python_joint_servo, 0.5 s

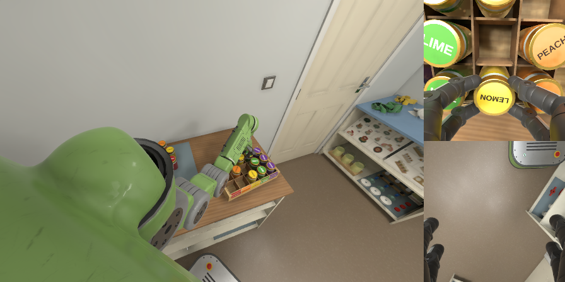R joints 30 -36 89 65 105 165 -15, 379 -370 1065, 0 0 -100, 0 100 0, 126, tips 18 -74 147, 18 74 147, -18 74 147, -18 -74 147. L joints 10 29 14 64 129 135 97, 599 289 964, 0 0 -100, -92 38 0, 29, tips 18 22 146, 18 -23 146, -18 -24 146, -18 24 146. Torso joints 827. Base. Head 42 47. Camera 94 53 1673, 50 46 -73, 67 -74 0
right.servo_j([0.528, -0.627, 1.553, 1.138, 1.830, 2.879, -0.269])
right.gripper.move(0.126)
right.move_thumb(0.018, -0.074, 0.147)
right.move_index(0.018, 0.074, 0.147)
right.move_middle(-0.018, 0.074, 0.147)
right.move_ring(-0.018, -0.074, 0.147)
left.servo_j([0.174, 0.503, 0.237, 1.114, 2.259, 2.354, 1.698])
left.gripper.move(0.029)
left.move_thumb(0.018, 0.022, 0.146)
left.move_index(0.018, -0.023, 0.146)
left.move_middle(-0.018, -0.024, 0.146)
left.move_ring(-0.018, 0.024, 0.146)
torso.move(0.827)
base.move(0.000, 0.000, 0.000)
head.move(0.733, 0.822)

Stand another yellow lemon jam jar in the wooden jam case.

right.servo_j([0.527, -0.626, 1.553, 1.137, 1.830, 2.879, -0.269])
left.servo_j([0.174, 0.502, 0.222, 1.115, 2.282, 2.321, 1.722])
left.gripper.move(0.036)
left.move_thumb(0.019, 0.026, 0.147)
left.move_index(0.018, -0.026, 0.146)
left.move_middle(-0.018, -0.027, 0.146)
left.move_ring(-0.018, 0.027, 0.146)
head.move(0.730, 0.821)
